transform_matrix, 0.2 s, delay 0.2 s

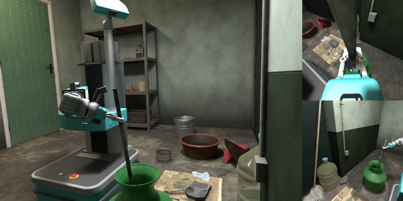R 331 451 642, -54 75 -39, 81 58 -1, 14. Camera 982 853 801, -92 -38 -12, -38 93 -4
matrix: -0.213 0.814 -0.540 0.331 0.322 0.580 0.748 0.451 0.922 -0.015 -0.386 0.642; gripper: 0.014

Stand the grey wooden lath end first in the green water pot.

matrix: -0.202 0.814 -0.544 0.331 0.307 0.580 0.754 0.451 0.930 -0.015 -0.367 0.596; gripper: 0.000
